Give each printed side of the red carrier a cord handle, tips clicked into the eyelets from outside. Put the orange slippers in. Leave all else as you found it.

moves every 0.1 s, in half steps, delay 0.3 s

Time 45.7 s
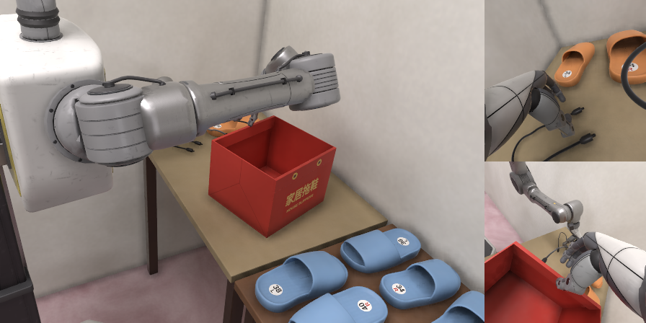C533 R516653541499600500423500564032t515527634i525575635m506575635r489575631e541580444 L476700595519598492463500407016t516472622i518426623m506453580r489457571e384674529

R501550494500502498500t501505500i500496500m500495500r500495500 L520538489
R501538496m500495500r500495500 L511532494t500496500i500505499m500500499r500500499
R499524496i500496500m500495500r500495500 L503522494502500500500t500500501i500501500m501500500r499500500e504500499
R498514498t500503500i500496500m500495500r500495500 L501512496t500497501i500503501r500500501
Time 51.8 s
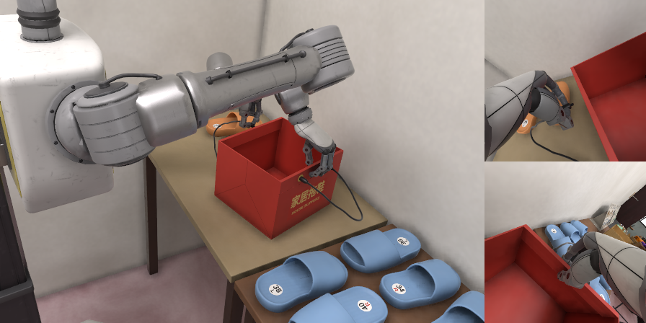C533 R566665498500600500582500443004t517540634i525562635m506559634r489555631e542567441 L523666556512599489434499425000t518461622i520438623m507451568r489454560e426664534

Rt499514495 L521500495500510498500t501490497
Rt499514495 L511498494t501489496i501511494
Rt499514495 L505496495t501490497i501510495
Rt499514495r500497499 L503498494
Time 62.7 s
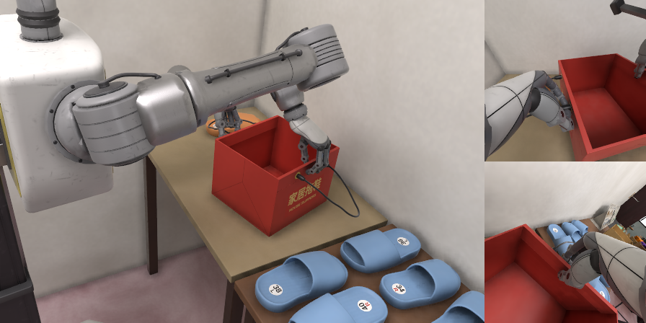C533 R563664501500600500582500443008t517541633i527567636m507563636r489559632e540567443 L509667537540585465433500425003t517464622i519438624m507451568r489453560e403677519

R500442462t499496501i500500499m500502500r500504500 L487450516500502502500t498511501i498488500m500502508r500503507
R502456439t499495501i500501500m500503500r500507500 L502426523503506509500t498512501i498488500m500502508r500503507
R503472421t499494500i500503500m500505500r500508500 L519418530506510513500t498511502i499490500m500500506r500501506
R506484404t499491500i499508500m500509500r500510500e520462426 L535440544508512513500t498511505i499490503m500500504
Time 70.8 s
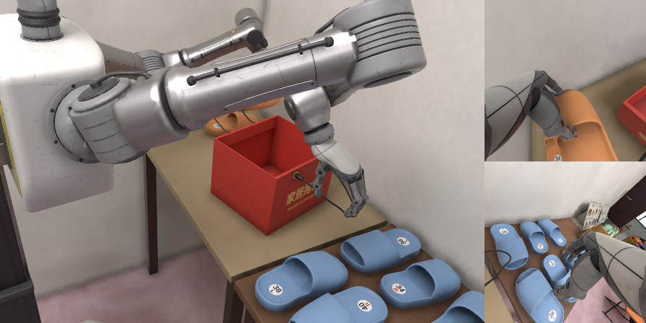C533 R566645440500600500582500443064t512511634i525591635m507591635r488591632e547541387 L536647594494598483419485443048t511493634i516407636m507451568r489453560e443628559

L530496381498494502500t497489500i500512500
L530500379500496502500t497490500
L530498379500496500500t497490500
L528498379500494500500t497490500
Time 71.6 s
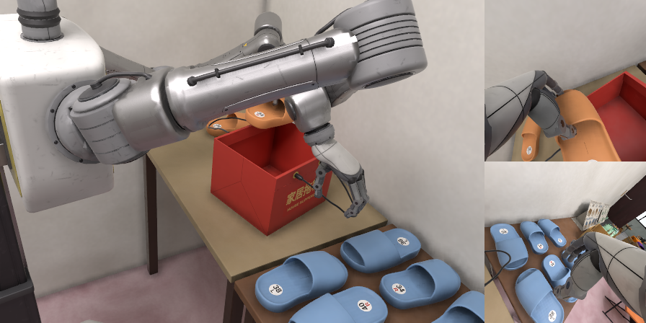C533 R566645440500600500582500443064t512511634i525591635m507591635r488591632e547541387 L549640549495598483424486437044t512491634i517409636m507451568r489453560e457634542

L513498433500498500500t497488499e520470499
L502498478t497488499e508486501
Lt497488500
Lt496489500
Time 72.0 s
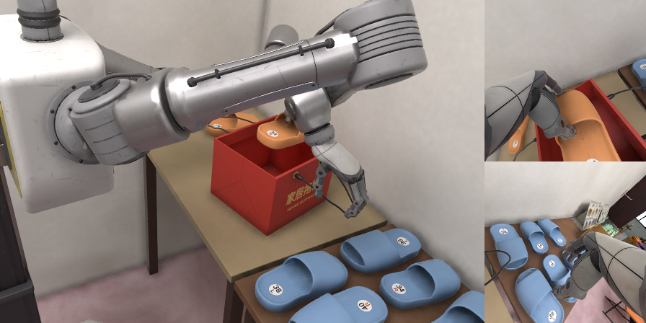C533 R566645440500600500582500443064t512511634i525591635m507591635r488591632e547541387 L556640524496599483426486434043t512490634i517411635m507451568r489453560e464630537

L496496501498500500500t496489500
Lt496489499
Lt496489499e500486512
L498498500t496489499e496466534
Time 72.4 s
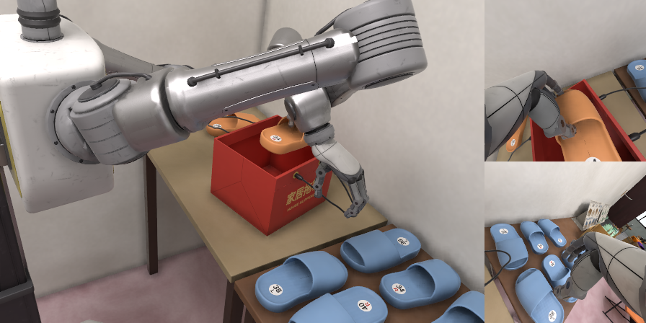C533 R566645440500600500582500443064t512511634i525591635m507591635r488591632e547541387 L556640521496598483427486434041t512489634i517411635m507451568r489453560e464629537

Lt495490499e494448550
Lt495490499i501511499e493438552
Lt495490499e493442543
Lt495490499i501511498
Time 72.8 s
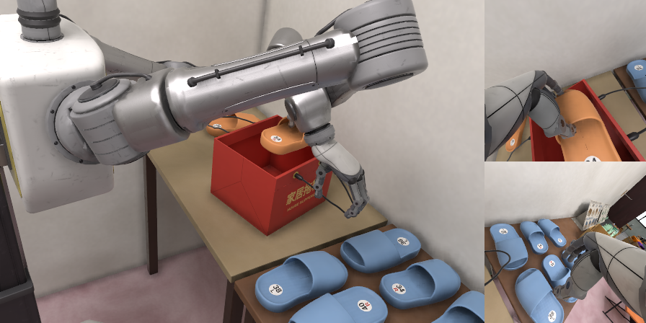C533 R566646440500600500582500443064t512511634i525591635m507591635r488591632e547541387 L556640520496598483427485434040t512488634i517412635m507451568r489453560e464626540

L496496501t495490499
Lt495489499
Lt494489499i500509499
Lt494490499
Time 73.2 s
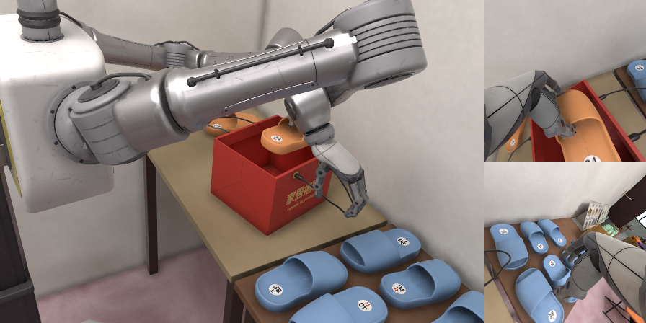C533 R566645440500600500582500443064t512511634i525591635m507591635r488591632e547542387 L556640521496598483427486433040t512488634i518413634m507451568r489453560e462616549

L496508501t494490499i500508499
L496532501500498500500t494491499
L497558504497496504500t494491499
L499578504493496507500t494491499e496528489
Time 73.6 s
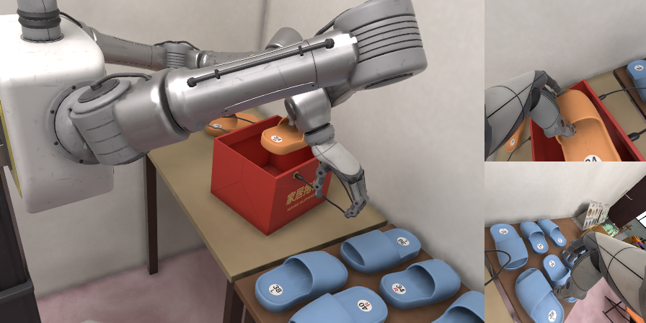C533 R566645440500600500582500443064t512511634i525591635m507591635r488591632e547542387 L556641521496598483427485434039t512488634i517413634m507451568r489453560e462616549

L501592504488498510500t494492499i501507499
L502598502488500512500t494492499
L502604500488500510500t494492498i501506499
L505606493493500505500t494493498
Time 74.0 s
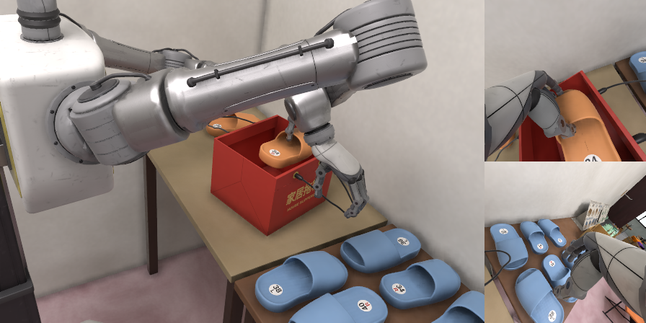C533 R566645440500600500582500443064t512511634i525591635m507591635r488591632e547542387 L556655521492597479429480433039t512487634i517413634m507451568r489453560e461621548

L506606491498500502500t494494499i500505500
L506596489t495496500i500504500e503532468
L506582491t495497500i499503500e503524472
L501562494t495496500
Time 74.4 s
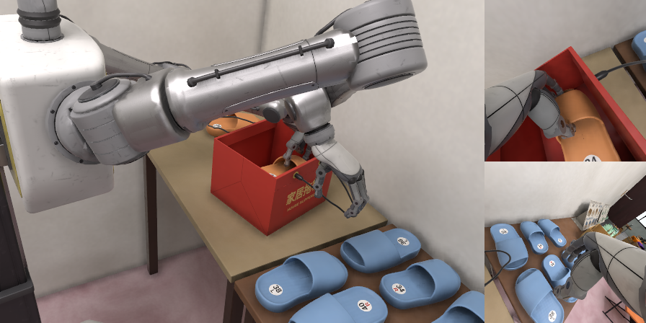C533 R566645440500600500582500443064t512511634i525591635m507591635r488591632e547542387 L558678520485595472430470435038t513487633i518413633m507451568r489453560e460629542

L498540498t497497500i500502500
L498516500t500498500i501500500
Lt500499500i501500501
L496494499t500499501i500499502
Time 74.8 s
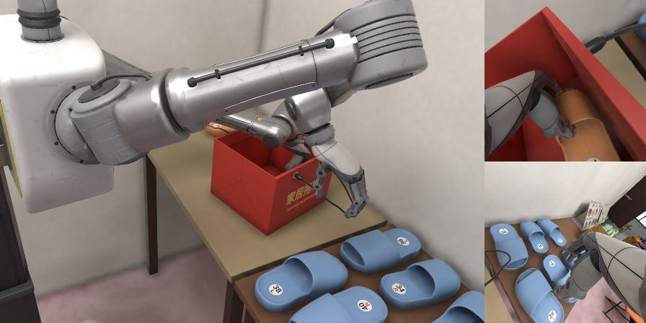C533 R566645440500600500582500443064t512511634i525591635m507591635r488591632e547541387 L559694519485595472431470435041t512489633i517413633m507451568r489453560e460635537

Lt500499501i500499503
Li500500502
Lt500500501i500497502
Lt499505500i499489501m500501505r500502504
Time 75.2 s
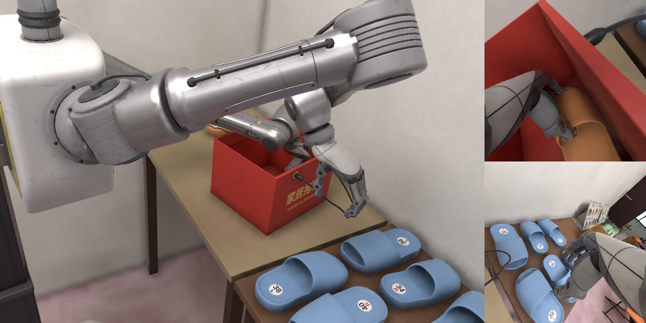C533 R566645440500600500582500443064t512511634i525591635m507591635r488591632e547541387 L559695519486595473430471435045t512492634i518411634m507451568r489453560e460636536

Lt499510500i499484500m500502508r500503507
Lt498514499i499482498m500502508r500503507
Lt499509499i499487497m500500506r500501506
L495498503t500502500i499493498m500499504
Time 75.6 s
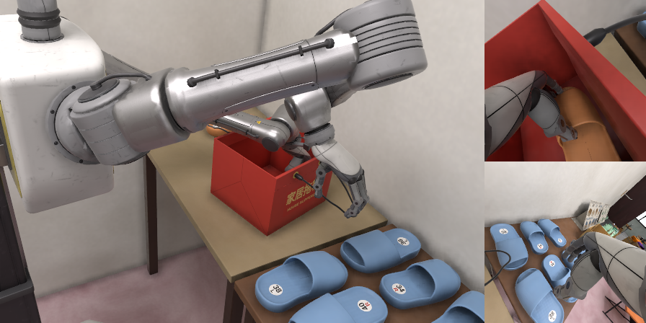C533 R566645440500600500582500443064t512511634i525591635m507591635r488591632e547542387 L559695519486595473430471434055t511498634i518401636m507452571r489455563e460636536

Lt500498500i499500500m500499503r500500502
L495498503i499504501r500500501
Li500505502r500500501
Li500504502
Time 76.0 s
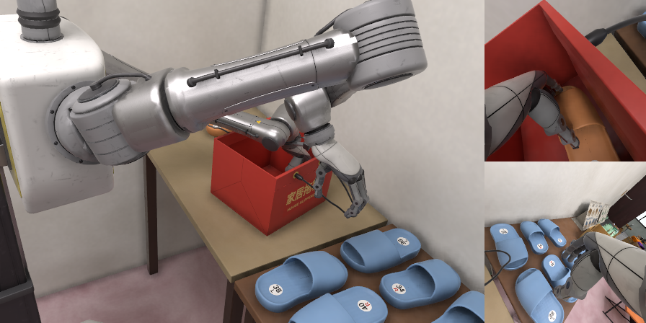C533 R566645440500600500582500443064t512511634i525591635m507591635r488591632e547542387 L559695519486595473430471434072t509508634i516386633m507453579r489457570e460636536

L496496499
L496480499t499504500i500499500
L498458500i500496499
L498436500
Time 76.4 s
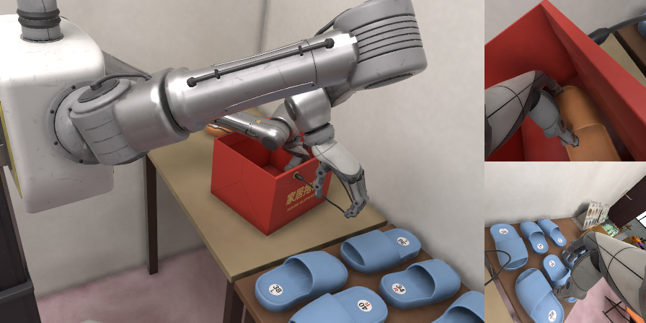C533 R566645440500600500582500443064t512511634i525591635m507591635r488591632e547542387 L559695519486595473430471434068t509506634i516391635m507453580r489457571e460636536

L498422500
L498410500
L498400502e517452519
L498396500
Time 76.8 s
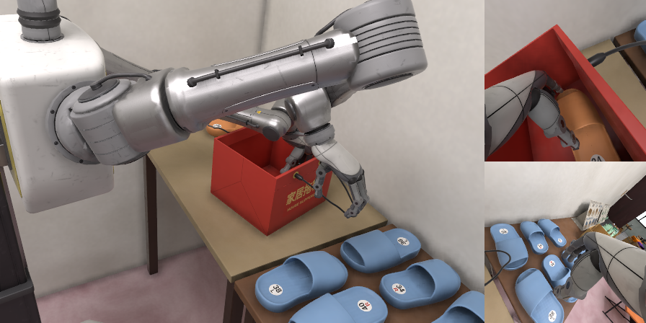C533 R566645440500600500582500443064t512511634i525591635m507591635r488591632e547542387 L559685519486595473430471434073t509510633i516389635m507453580r489457571e460634538

L498396502
L489402516502502502500
L480410535504504503500
L469440562506506501500
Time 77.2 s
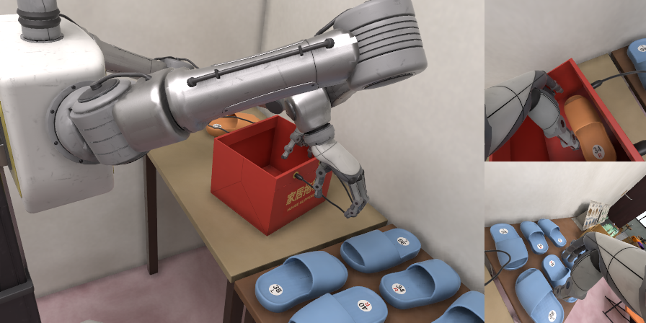C533 R566645440500600500582500443064t512511634i525591635m507591635r488591632e547542387 L559665519486595473430471434073t509510633i516389635m507453580r489457571e462625543

L460474583506508501500e463480551
L451496599506508501500
L446504609506506501500
L445506613506506501500
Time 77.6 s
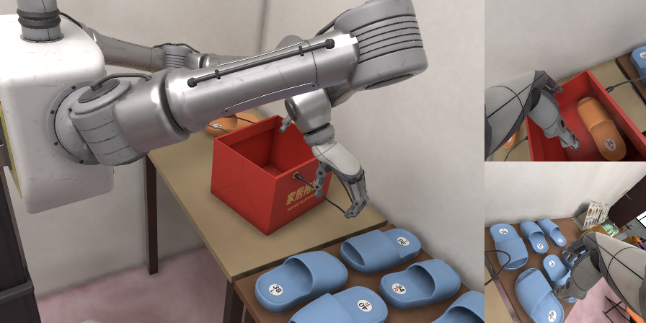C533 R566646440500600500582500443064t512511634i525591635m507591635r488591632e547541387 L554649529485596477428473436073t509510633i516389635m507453580r489457571e461618549

L445508611506506501500
L447512611504506501500
L447518611506506501500e441494539
L448524609506508501500e442492535
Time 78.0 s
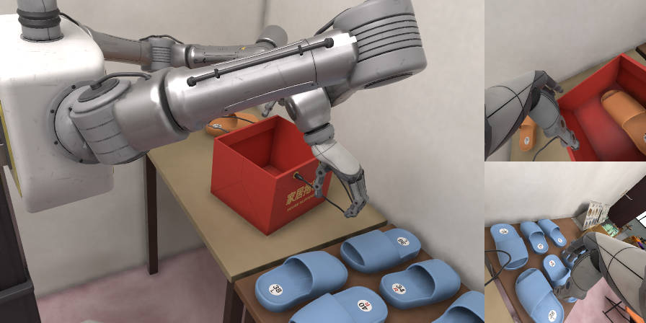C533 R566645440500600500582500443064t512511634i525591635m507591635r488591632e547541387 L543650552483597482425476438073t509510633i516389635m507453580r489457571e448617561

L446528607506508501500
L446530607506506499500
L446532607506506499500
L448530607506506499500
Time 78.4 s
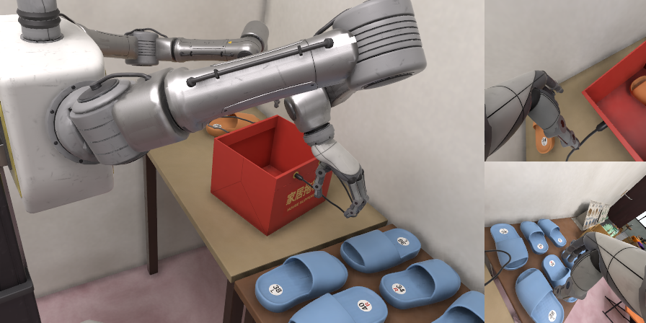C533 R566645440500600500582500443064t512511634i525591635m507591635r488591632e547542387 L532655576482597486422477442073t509510633i516389635m507453580r489457571e435616570

L448530607508506499500
L448532605508506499500
L449530603506506499500
L448530605507506497500e485492508
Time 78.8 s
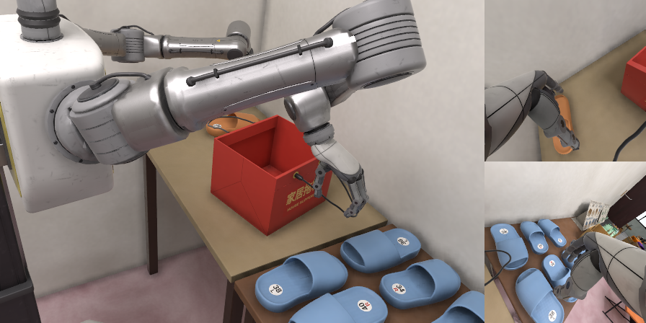C533 R566645440500600500582500443064t512511634i525591635m507591635r488591632e547542387 L521662600481598491419480445073t509510633i516389635m507453580r489457571e423616575

L448532605507506497500
L448530605509506497500
L449530601508506499500
L465518567506504499500
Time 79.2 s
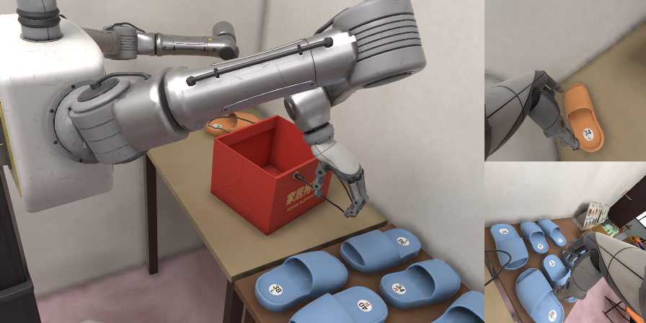C533 R566645440500600500582500443064t512511634i525591635m507591635r488591632e547541387 L510670624481598496416482448073t509510633i516389635m507453580r489457571e417615577

L486506524
hold
hold
hold
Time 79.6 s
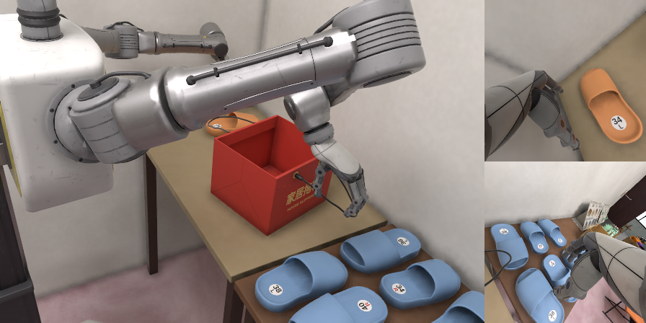C533 R566645440500600500582500443064t512511634i525591635m507591635r488591632e547541387 L502675642482598501414485451073t509510633i516389635m507453580r489457571e418614577

hold
L501498496
L501498494
L501496494
hold
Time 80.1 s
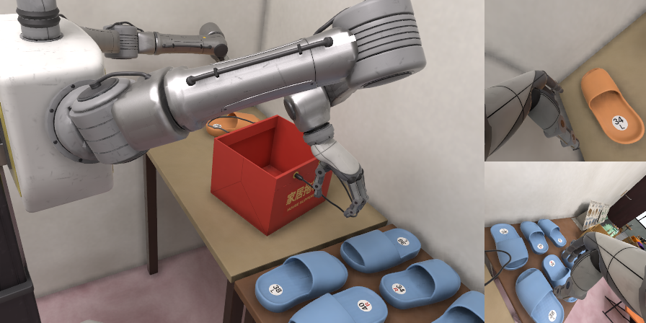C533 R566645440500600500582500443064t512511634i525591635m507591635r488591632e547541387 L502675642482598501414485450073t509510633i516389635m507453580r489457571e418614577

hold
hold
B500500494
B500500480
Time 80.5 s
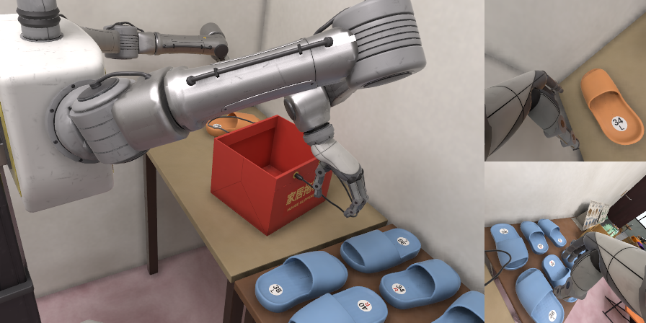C533 R566645440500600500582500443064t512511634i525591635m507591635r488591632e547541387 L502675641482598501415485450073t509510633i516389635m507453580r489457571e418614577

B500500467
B500500465
B500500475
hold
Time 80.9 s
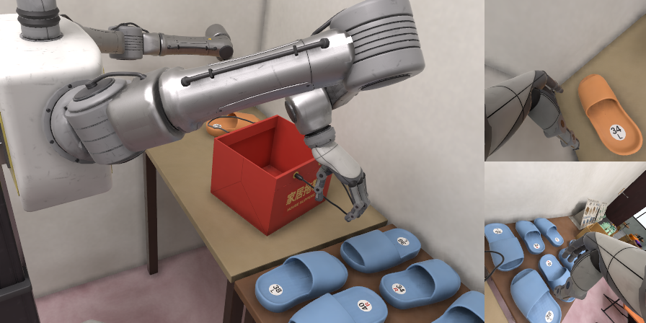C533 R566645434500600500580500440064t512511634i525591635m507591635r488591632e546541384 L510676638483598502413485454073t509510633i516389635m507453580r489457571e422614577

hold
hold
hold
hold
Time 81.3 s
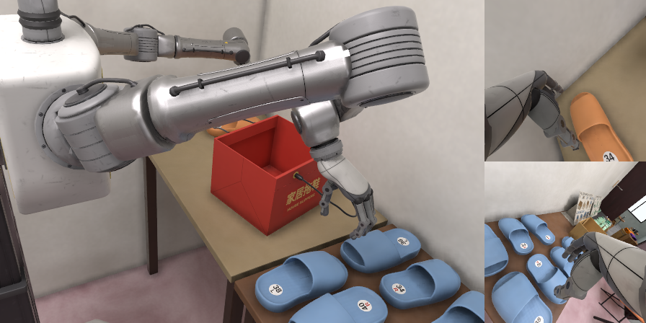C533 R567646424500600500576501435064t512511634i525591635m507591635r488591632e543541373 L523675631482598503410485459073t509510633i516389635m507453580r489457571e432614575

hold
L499530496
L500564498
L500582498500502500500
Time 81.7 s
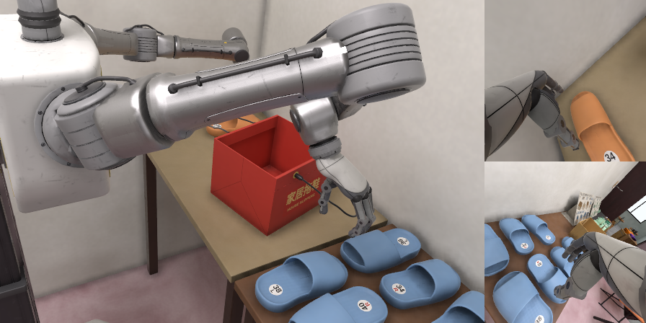C533 R567645425500600500576500435064t512511634i525591635m507591635r488591632e543541374 L523675631482598503410485459073t509510633i516389635m507453580r489457571e432614575

L503578496t501495501i500502501
L501562496t501491501i500506501
L499542496t502489501i500509501
L497522495t502490500i500509500
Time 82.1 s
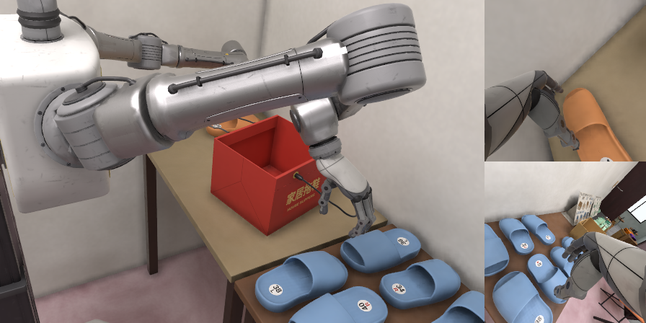C533 R567645425500600500576500435064t512511634i525591635m507591635r488591632e543541374 L523689631482598503410485460073t509510633i516389635m507453580r489457571e436619572

L497508495t500501500i500509500
L496502497t500498501i500501501
L496502497t500491501i500505501m500500498r500500498
L497502495t501482501i501509501m500500496r500500497
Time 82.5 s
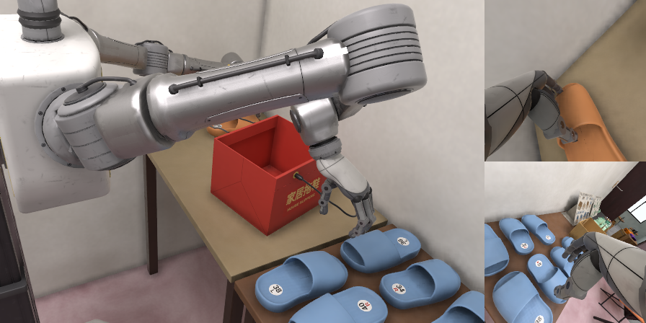C533 R567645425500600500576500435064t512511634i525591635m507591635r488591632e543541374 L523697631482598503410485460057t510499634i516398635m507453580r489457571e441623568

L497504495t500484500i501512501r500500497
Lt500486500i501514501m500500497r500500497
Lt500488500m500500497r500500497
Lt499488501m500500497r500500497
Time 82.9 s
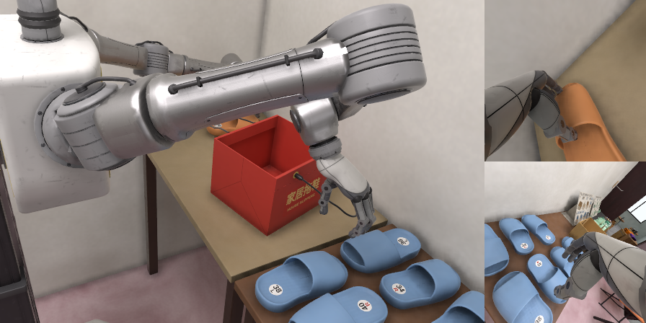C533 R567645425500600500576500435064t512511634i525591635m507591635r488591632e543541374 L523698631482598503410485460054t511496634i516400636m507453577r489457569e442623567

Lt499489501m500500497r500499497
L497496495t499488500m500500497r500499497
L497472493t499488500m500500497r500499497
L498442489t499488500m500500497r500499497
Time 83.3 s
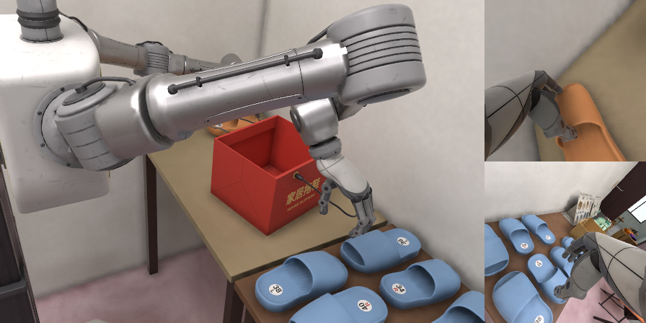C533 R567645425500600500576500435064t512511634i525591635m507591635r488591632e543541374 L523698631483598503410486460052t511495634i516402636m507453573r489456565e442623567

L499412482500496500500t498490500m500499497
L501396472500492502500t498490500r500499499e471464528
L504386464500490502500t498490500r500499499e475454526
L504380462500490500500t499488500i500513500e484456524
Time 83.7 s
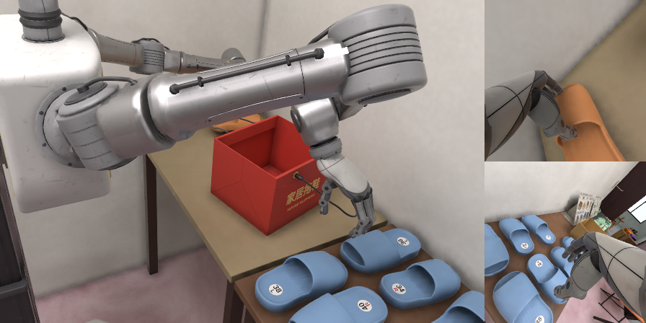C533 R567646425500600500576500435064t512511634i525591635m507591635r488591632e543541374 L524691630482598503410485459050t511493634i517402636m507452569r489455561e438622570

L507378461498492500500t499487500e493456517
L507380461498492502500t499487500e504452513
L508388453498490502500t499487500
L509404443498490502500t499488499
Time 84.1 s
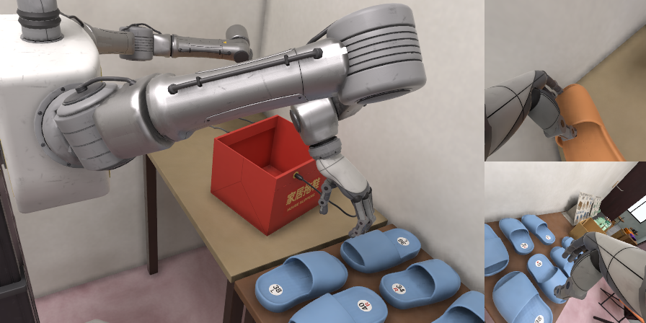C533 R567645425500600500576500435064t512511634i525591635m507591635r488591632e543541374 L525667623482598503413486453049t511493634i517404636m507452568r489454560e429614577

L512426427498492502500t498489499i501512500
L514444413498492502500t498490500
L517468397500490502500t498490500
L519484384500490500500t497490500
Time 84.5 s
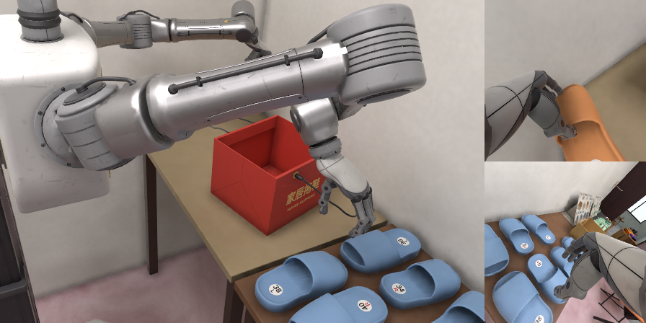C533 R567645425500600500576500435064t512511634i525591635m507591635r488591632e543541374 L526648614482598501416485448047t512491634i517405636m507452568r489454560e428606579

L522494378498492500500t498490500
L520496378498492502500t498487499i500514499e546512479
L521498374498492502500t498487499
L523498374500490502500t498487499
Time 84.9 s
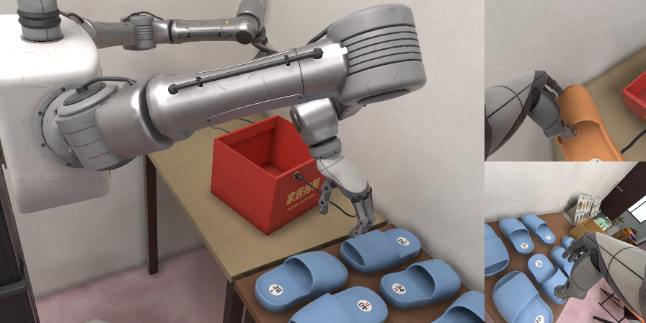C533 R567645425500600500576500435064t512511634i525591635m507591635r488591632e543541374 L531640590483598500420486442046t512491634i517406636m507452568r489454560e431606578

L523498374500490502500t498488499i501512500
L521498376500492502500t498488499
L521496376498492502500t497489499e568502458
L519498386498492502500t497490500i500513500e562470470
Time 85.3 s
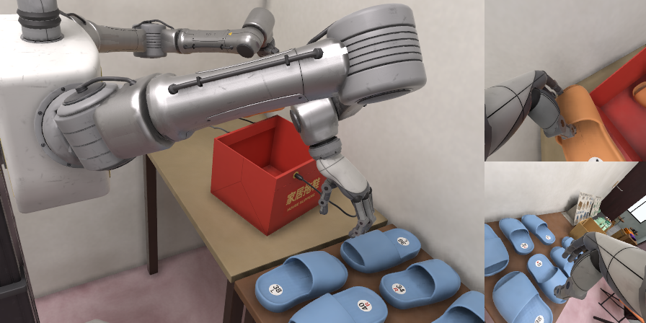C533 R567645425500600500576500435064t512511634i525591635m507591635r488591632e543541374 L536640564482598499424486436043t512489634i517407636m507452568r489454560e440610573

L509496431t497490500e539466484
L500496476500498500500t497490499e515484494
Lt497489499i501511500
Lt497489499
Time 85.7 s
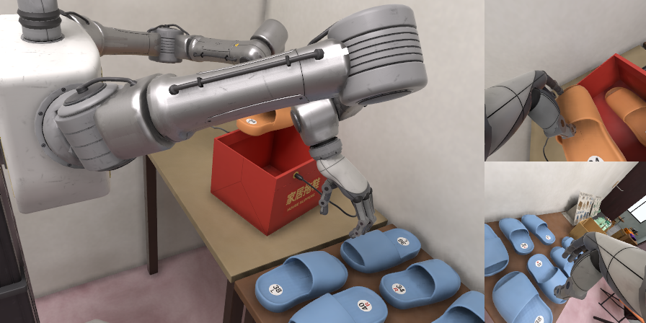C533 R567645424500600500576500435064t512511634i525591635m507591635r488591632e543541374 L540640539482598498428485432042t512488634i517408636m507452568r489454560e453610566

Lt497490499
Lt496490499
L498498502t497489498i500513499
Lt497490498
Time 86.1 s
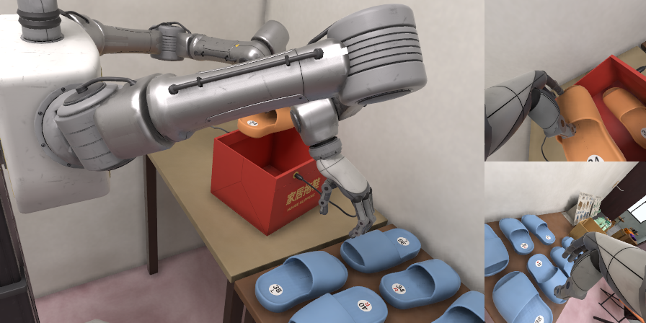C533 R567645425500600500576500435064t512511634i525591635m507591635r488591632e543541374 L540640538482598498429485431041t512487634i518409636m507452568r489454560e455608565

Lt496490498
Lt496490498i500511499
Lt496490499
L496498499t496490499
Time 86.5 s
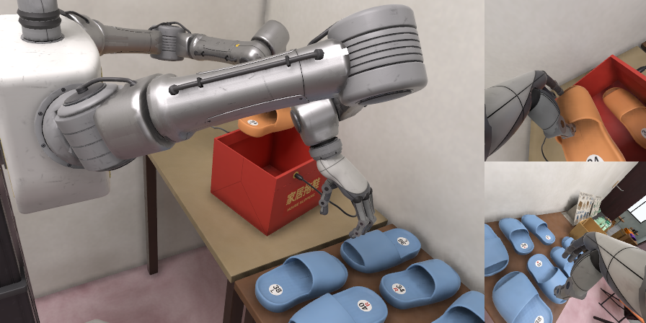C533 R567645424500600500576500435064t512511634i525591635m507591635r488591632e543541374 L540640539482598497429485431040t513487633i517410636m507452568r489454560e455608566

L496512501t496490499
L494538501500498500500t496490499i501510500
L496564501498498502500t496490499
L496582501t496490498
L498594502495500503500t495490498
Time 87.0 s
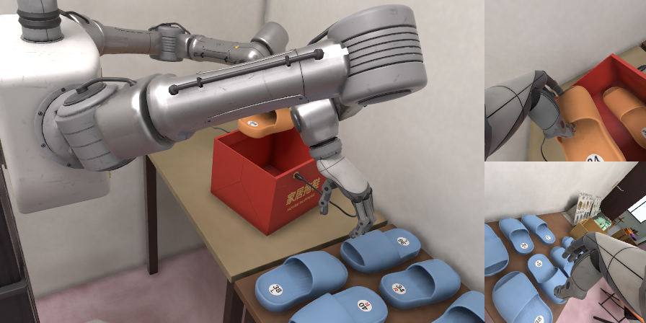C533 R567645424500600500576500435064t512511634i525591635m507591635r488591632e543541374 L540643539482598497429485431039t513486632i517411635m507452568r489454560e454608566

L498602502495500505500t495491498i500511499e490546486
L498606502t495492499e490546484
L496612499498500500500t495492499e489550482
L496608499t495492499e489550480
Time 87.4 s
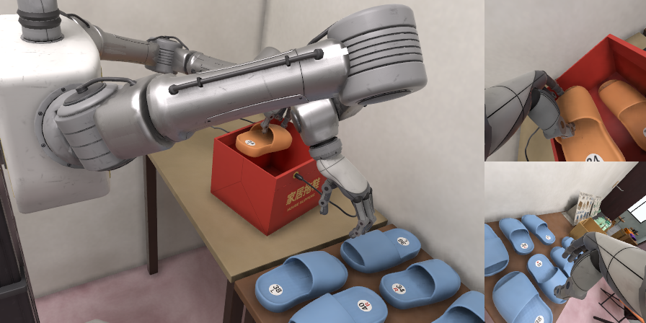C533 R567645425500600500576500435064t512511634i525591635m507591635r488591632e543541374 L540661539479598495430481431037t513485632i518411636m507452568r489454560e452617564

L496600501t495491499e491544480
L496582499t495491499
L496560499t495491499
L498536500t497496500i500505500
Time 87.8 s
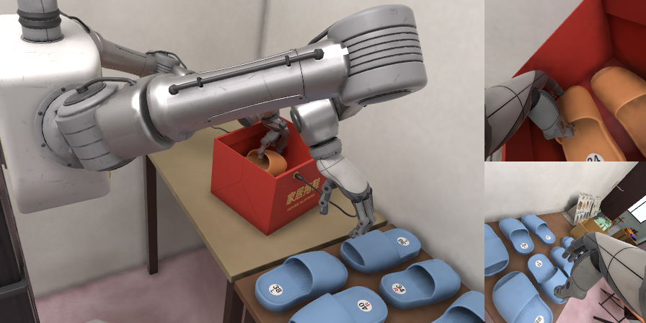C533 R567645424500600500576500435064t512511634i525591635m507591635r488591632e543541374 L539685540478597493430479431037t513485632i517412636m507452568r489454560e449627560

Lt500501500i500500501
Lt500500501
Lt500500501i500500501
Lt500500502i500500499
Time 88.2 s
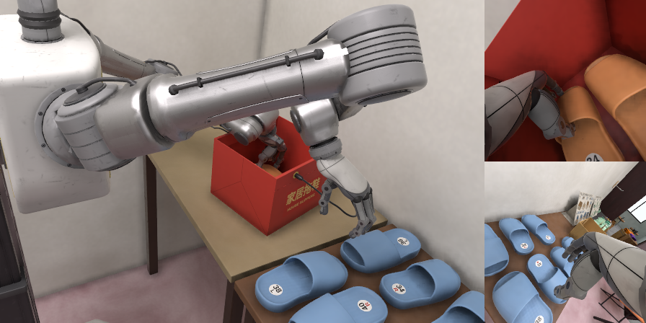C533 R567645424500600500576500435064t512511634i525591635m507591635r488591632e543541374 L539697539478597493430480432038t513486632i517411636m507452568r489454560e448634557

Lt500500501i500500499
Lt499504501i500496500m500500501r500500501
Lt498511500i500489500m500501506r500502505
L496496499t497518500i499485500m500502508r500501506
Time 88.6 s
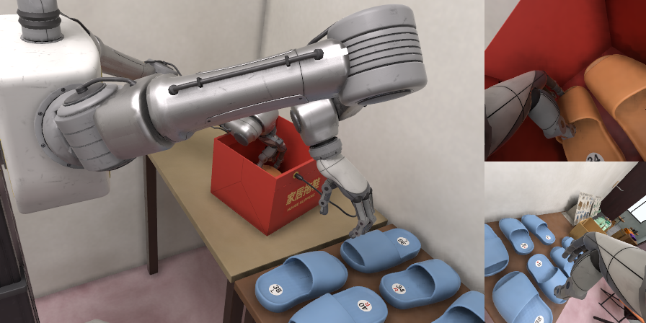C533 R567645424500600500576500435064t512511634i525591635m507591635r488591632e543541374 L539697539479597493430480432042t512489633i517409636m507452568r489454560e448634557

Lt498513499i500484498m500501508r500501506
Lt499506499i500486496m500500506r500501506
Lt500501500i500493497
L498486500t500504500m500500502r500501503
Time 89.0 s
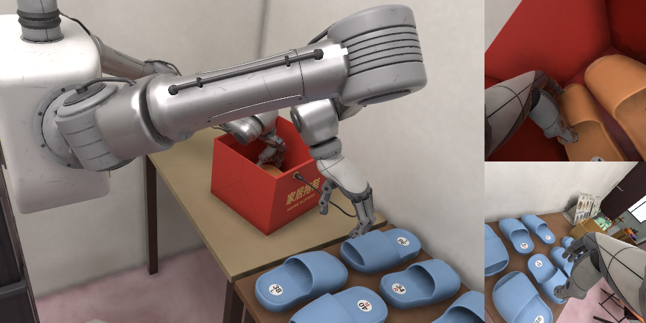C533 R567645424500600500576500435064t512511634i525591635m507591635r488591632e543541374 L539696539479597494430480431064t510504634i516394636m507453575r489455565e448634557

L498464500i500494498
L500440500i500497499
L498422500t500501500i500499500
L498408500e515456517
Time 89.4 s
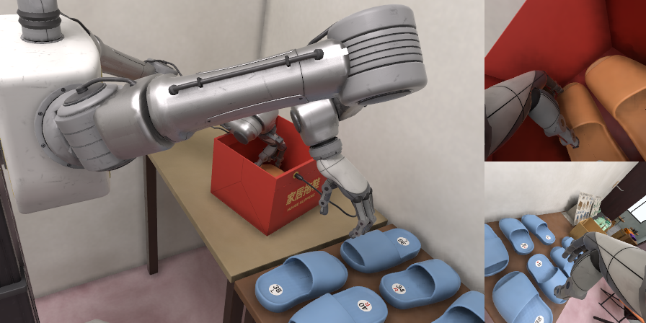C533 R567645424500600500576500435064t512511634i525591635m507591635r488591632e543542374 L539695540479597494430480431071t509509633i516389635m507453579r489457571e448633558

L498402500e517450517
L500394500e520448513
L500392500i500499500
L496388501500500500500
